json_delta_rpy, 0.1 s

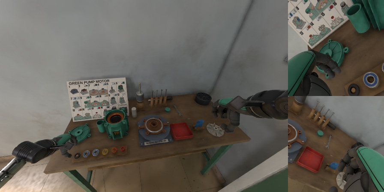R 401 -237 315, 0 0 -100, 99 14 0, 18, tips 17 24 107, 17 70 108, 6 44 74, -10 41 66, -22 39 59. L 347 416 85, 1 0 -100, -96 -27 -1, 44, tips 15 -17 124, 24 -76 125, 6 -76 126, -10 -40 66, -21 -40 59. Base. Camera 113 10 631, 80 9 -59, 11 -99 -1

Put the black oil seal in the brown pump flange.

{"left": {"position": {"x": 0.1, "y": 0.1, "z": -1.2}}}
